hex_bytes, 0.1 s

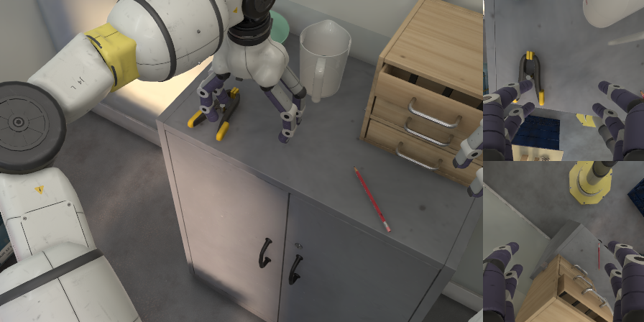R 480 736 545, -1 100 1, -98 -1 -18, 202, tips 29 -117 235, 29 116 235, -29 116 235, -29 -116 235. L 6 915 818, 2 100 1, 92 -2 -39, 153, tips 29 93 235, 29 -85 234, -29 -85 234, -29 86 235. Camera 985, -2 80 60, 100 2 0

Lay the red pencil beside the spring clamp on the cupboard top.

8017FB7FD8008008000008008008008008008008008008008008008007AE8A08067F28057835448007D78008008377FF8008377FF8007C77FF
